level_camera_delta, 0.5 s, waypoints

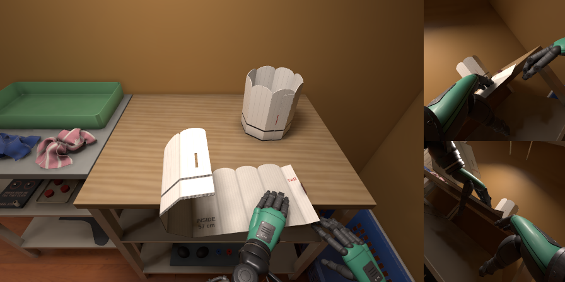R 299 593 232, -39 59 71, -29 -81 52, 96, tips 15 -12 123, 21 105 125, 4 106 126, -13 107 122, -28 105 102. L 179 547 283, 34 73 59, -37 68 -63, 96, tips 15 12 123, 21 -106 124, 4 -108 125, -13 -107 121, -28 -104 102. Base. Head 0 36. Camera 1318, 0 67 74, 100 0 0

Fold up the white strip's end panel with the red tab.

R500500501500500500500t500500500i500501500m500500500r500500500l500500500 L499505500498500502491t499500500i500516503m501505501r500500500 B500500500
